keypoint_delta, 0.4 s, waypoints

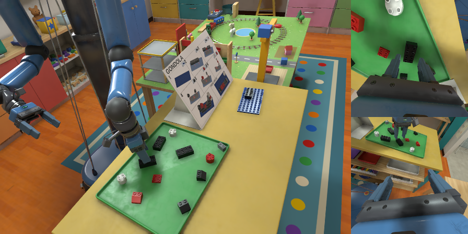R -551 549 651, 76 53 -38, -21 -35 -91, 94. L -189 649 577, 17 99 4, -24 0 97, 47. Base. Camera 709, -8 64 76, 99 12 0

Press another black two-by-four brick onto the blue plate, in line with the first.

R500500500 L501521499 B500500500
